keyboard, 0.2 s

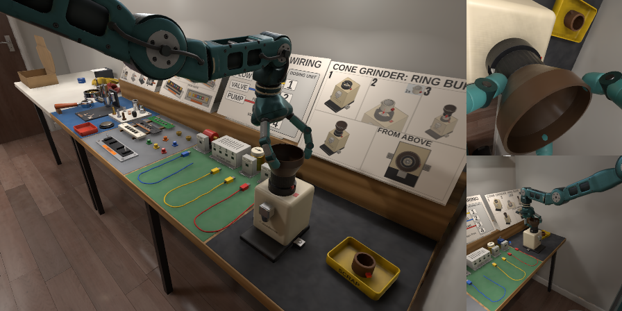R 116 319 542, 27 81 -52, 37 -58 -72, 81, tips 0 -49 152, 43 25 152, -42 24 152. Base. Camera 1355, 0 49 87, 100 1 0

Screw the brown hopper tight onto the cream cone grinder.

> x13 thumb 0 -19 5 index 25 16 8 middle -23 13 7
